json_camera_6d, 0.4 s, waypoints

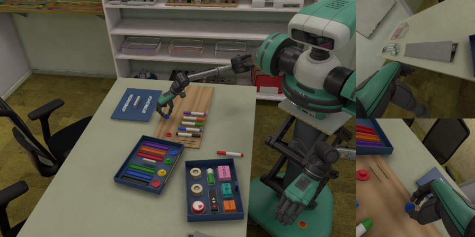R -66 -27 1879, 5 78 63, -99 14 -8, 17, tips 15 31 124, 24 63 125, 6 63 125, -10 40 66, -22 39 60. L 365 290 1118, 5 78 63, 79 -42 46, 96, tips 15 12 123, 21 -106 124, 4 -106 125, -13 -107 122, -28 -104 102. Base. Camera 1196, -6 -77 -63
{"right": {"position": [-0.066, -0.027, 1.879], "rotation": [0.150, 0.615, -0.774, -0.987, 0.135, -0.084], "gripper": 0.017, "thumb": [0.015, 0.031, 0.124], "index": [0.024, 0.063, 0.125], "middle": [0.006, 0.063, 0.125], "ring": [-0.010, 0.040, 0.066], "little": [-0.022, 0.039, 0.060]}, "left": {"position": [0.365, 0.290, 1.118], "rotation": [-0.616, -0.469, 0.633, 0.786, -0.418, 0.455], "gripper": 0.096, "thumb": [0.015, 0.012, 0.123], "index": [0.021, -0.106, 0.124], "middle": [0.004, -0.106, 0.125], "ring": [-0.013, -0.107, 0.122], "little": [-0.028, -0.104, 0.102]}, "base": [0.000, 0.000, 0.000]}

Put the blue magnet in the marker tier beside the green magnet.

{"right": {"position": [-0.066, -0.022, 1.882], "rotation": [0.150, 0.615, -0.774, -0.987, 0.133, -0.085], "gripper": 0.004, "thumb": [0.015, 0.038, 0.124], "index": [0.024, 0.055, 0.125], "middle": [0.006, 0.060, 0.125], "ring": [-0.010, 0.040, 0.066], "little": [-0.021, 0.039, 0.060]}, "left": {"position": [0.365, 0.290, 1.118], "rotation": [-0.616, -0.469, 0.633, 0.786, -0.418, 0.455], "gripper": 0.096, "thumb": [0.015, 0.012, 0.123], "index": [0.021, -0.106, 0.124], "middle": [0.004, -0.106, 0.125], "ring": [-0.013, -0.107, 0.122], "little": [-0.028, -0.104, 0.102]}, "base": [0.000, 0.000, 0.000]}
